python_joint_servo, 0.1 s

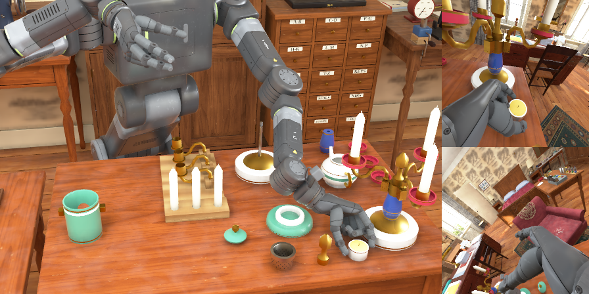R joints 91 62 -55 132 -125 74 -39, 463 -154 470, 57 76 -31, 77 -63 -13, 96, tips 15 -12 123, 23 106 124, 6 106 125, -10 40 69, -21 38 64. L joints 65 2 -78 35 4 -66 156, 726 167 27, 74 -9 -67, -13 -99 0, 36, tips 15 -12 125, 15 -82 125, 6 -44 75, -10 -40 66, -21 -39 60. Torso joints 285. Camera 1418 -586 856, -75 42 -51, 49 87 1
right.servo_j([1.590, 1.090, -0.958, 2.306, -2.181, 1.286, -0.682])
right.gripper.move(0.096)
right.move_thumb(0.015, -0.012, 0.123)
right.move_index(0.023, 0.106, 0.124)
right.move_middle(0.006, 0.106, 0.125)
right.move_ring(-0.010, 0.040, 0.069)
right.move_little(-0.021, 0.038, 0.064)
left.servo_j([1.134, 0.039, -1.360, 0.603, 0.063, -1.149, 2.722])
left.gripper.move(0.036)
left.move_thumb(0.015, -0.012, 0.125)
left.move_index(0.015, -0.082, 0.125)
left.move_middle(0.006, -0.044, 0.075)
left.move_ring(-0.010, -0.040, 0.066)
left.move_little(-0.021, -0.039, 0.060)
torso.move(0.285)

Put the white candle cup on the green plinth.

right.move_ring(-0.010, 0.040, 0.067)
right.move_little(-0.020, 0.038, 0.062)
left.gripper.move(0.032)
left.move_thumb(0.015, -0.016, 0.125)
left.move_index(0.016, -0.079, 0.125)
